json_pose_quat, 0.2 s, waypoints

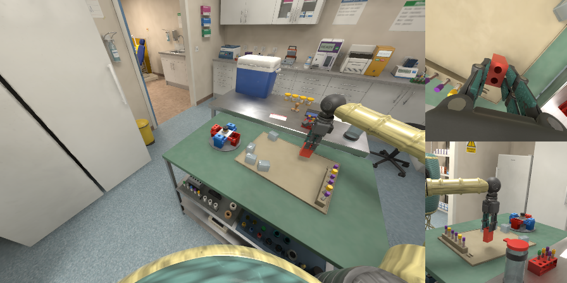R 597 -659 134, -1 0 -100, 79 -61 0, 32. Base. Head -12 40. Camera 133 -29 641, 75 -15 -64, -20 -98 -1
{"arm": {"position": [0.597, -0.659, 0.134], "rotation": [0.001, 0.898, 0.440, -0.004], "gripper": 0.032}, "base": [0.000, 0.000, 0.000], "head": [-0.201, 0.694]}

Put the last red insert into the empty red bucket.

{"arm": {"position": [0.610, -0.639, 0.176], "rotation": [0.000, 0.880, 0.475, -0.003], "gripper": 0.017}, "head": [-0.199, 0.694]}
